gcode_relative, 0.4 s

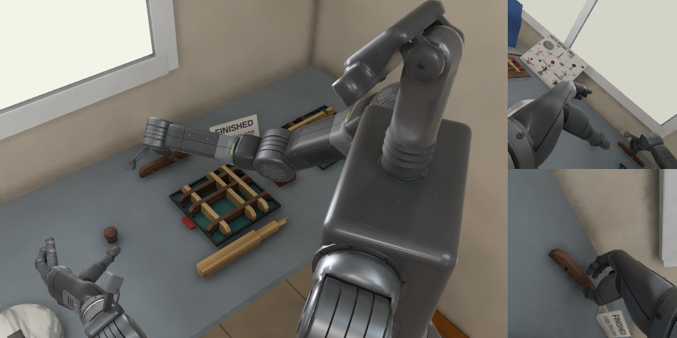R 603 -393 37, -23 -40 -89, 86 -51 0, 25, tips 15 27 124, 24 67 125, 7 67 125, -10 40 66, -21 39 60. L 492 121 277, 35 -91 -22, -93 -33 -13, 96, tips 15 12 123, 21 -106 124, 4 -106 125, -13 -107 122, -28 -104 102. Base. Camera 9 583 1057, 24 -68 -69, -94 -35 2

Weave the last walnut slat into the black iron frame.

T1 G91 G1 X0.8 Y0.1 Z-9.6 A0.0 B0.0 C0.0 S24.9
